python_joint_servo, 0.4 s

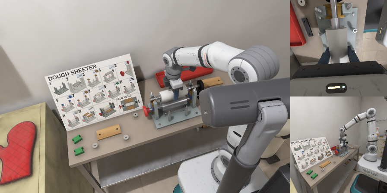R joints -17 3 120 0 57 107, 435 116 892, 0 1 -100, -100 0 0, 49. Torso joints 319. Base. Camera -227 367 1697, 65 -11 -75, -28 -95 -10
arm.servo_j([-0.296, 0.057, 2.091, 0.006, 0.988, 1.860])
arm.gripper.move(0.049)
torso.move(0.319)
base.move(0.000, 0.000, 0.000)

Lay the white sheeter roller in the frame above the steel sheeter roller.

arm.servo_j([-0.297, 0.066, 2.103, 0.004, 0.967, 1.862])
arm.gripper.move(0.039)
